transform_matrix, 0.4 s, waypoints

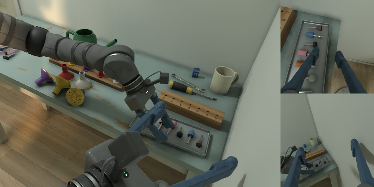R 555 -266 1096, 94 33 -11, 33 -94 -4, 124. L 651 -63 856, 45 -47 -76, -73 -68 -1, 44. Camera 380 -441 1359, 33 71 -63, 93 -37 7
right matrix: 0.115 0.331 0.936 0.555 0.001 -0.943 0.333 -0.266 0.993 -0.038 -0.109 1.096; gripper: 0.124
left matrix: 0.513 -0.731 0.450 0.651 -0.562 -0.682 -0.468 -0.063 0.649 -0.013 -0.761 0.856; gripper: 0.044

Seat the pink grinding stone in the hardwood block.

right matrix: 0.115 0.332 0.936 0.555 0.001 -0.942 0.334 -0.266 0.993 -0.038 -0.109 1.096
left matrix: 0.540 -0.711 0.450 0.653 -0.545 -0.703 -0.458 -0.068 0.642 0.002 -0.767 0.825; gripper: 0.013
